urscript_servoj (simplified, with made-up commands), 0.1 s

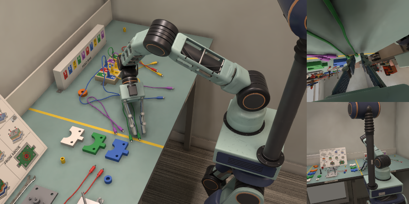R joints -17 55 -35 99 57 96 9, 406 113 956, -46 68 -58, -83 -56 0, 22. Torso joints 405. Base. Camera 25 926 1928, 27 -68 -68, -93 -36 0
servoj([-0.3018, 0.9598, -0.6176, 1.7238, 0.9902, 1.6685, 0.1628])
rq_move(215)
set_torso([0.405])
set_base([0.000, 0.000, 0.0000])

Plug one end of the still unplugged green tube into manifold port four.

servoj([-0.3072, 0.9837, -0.6239, 1.7184, 1.0050, 1.6652, 0.1496])
set_torso([0.407])
